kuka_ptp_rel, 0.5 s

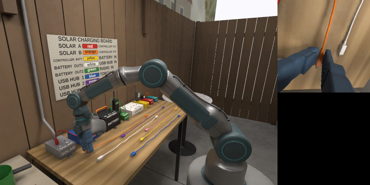R joints -30 43 74 7 75 -71, 547 327 40, -24 0 -97, -96 -14 24, 12. Torso joints 26. Base. Camera -72 662 513, 64 -72 -27, -74 -67 0

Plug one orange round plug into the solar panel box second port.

PTP_REL {A1 -5.91, A2 -5.62, A3 4.14, A4 -15.36, A5 -4.64, A6 4.92}
GRIP(0.2)
